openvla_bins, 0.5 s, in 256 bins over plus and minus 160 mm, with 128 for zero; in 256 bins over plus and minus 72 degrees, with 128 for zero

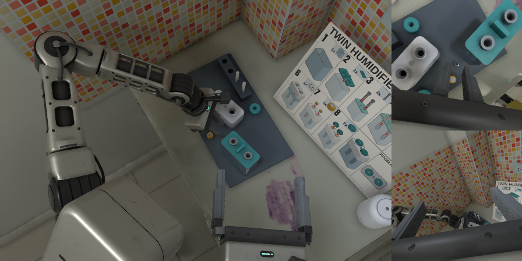R 97 78 566, 5 -90 43, 99 10 9, 110. L 63 -13 1070, 48 43 77, -29 90 -32, 20. Base. Camera 1108, -5 -34 -94

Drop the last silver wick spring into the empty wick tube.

128 128 128 128 128 128 255 129 141 158 130 136 151 46 128 128 128
